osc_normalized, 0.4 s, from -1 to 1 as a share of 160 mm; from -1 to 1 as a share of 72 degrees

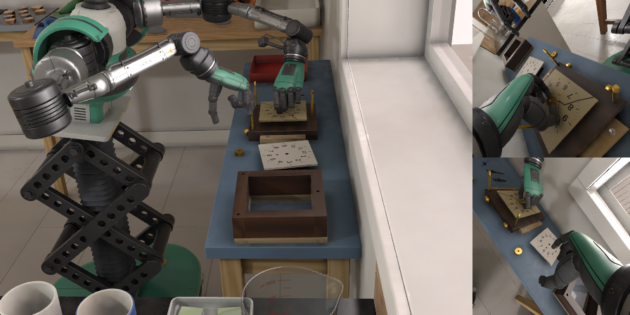R 420 -243 993, 1 0 -100, 91 41 1, 47, tips 15 4 123, 15 89 124, 7 44 74, -10 40 66, -21 39 59. L 538 -11 895, 1 0 -100, 32 95 0, 10, tips 18 -28 106, 18 -63 108, 6 -43 74, -10 -40 66, -21 -39 60. Base. Camera 555 -1508 1552, -9 88 -47, 100 7 -7

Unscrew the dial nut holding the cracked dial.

[0.000, 0.000, 0.000, 0.000, 0.000, 0.000, 0.01, 0.000, 0.000, 0.000, 0.000, 0.000, 0.000, 0.000, 0.000, 0.000, 0.000, 0.000, 0.000, 0.000, 0.000, 0.000, 0.001, 0.011, 0.002, -0.001, 0.001, 0.322, 1.00, 0.006, -0.105, -0.052, 0.021, 0.093, -0.061, 0.000, 0.001, -0.018, 0.000, 0.000, -0.019, 0.006, 0.001, -0.024, 0.000, 0.000, 0.000]
